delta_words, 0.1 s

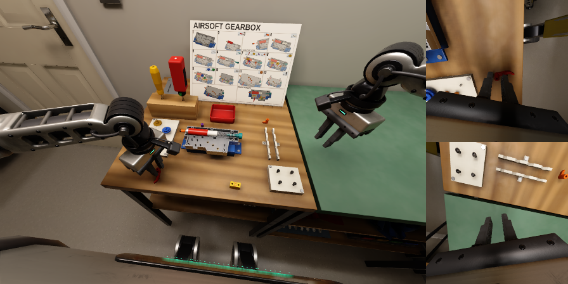R 318 336 274, 0 100 0, -32 0 95, 22. L -170 413 221, 0 100 0, -45 0 -89, 19. Base. Head 6 52. Camera 438, 0 79 62, 100 0 0

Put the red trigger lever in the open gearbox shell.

L right 0 close 12
